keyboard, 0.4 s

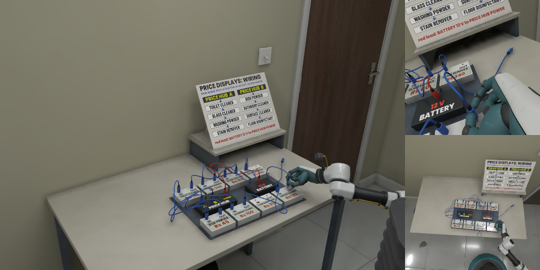R 362 847 1363, -80 60 -3, -4 0 100, 2, tips 18 34 106, 19 57 108, 6 45 63, -10 44 55, -22 42 50. Base. Camera 899, 1 42 91, 100 -2 0

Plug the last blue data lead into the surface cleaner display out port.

> f2 x2 thumb 1 4 -3 index 0 -3 -3 little 0 0 1
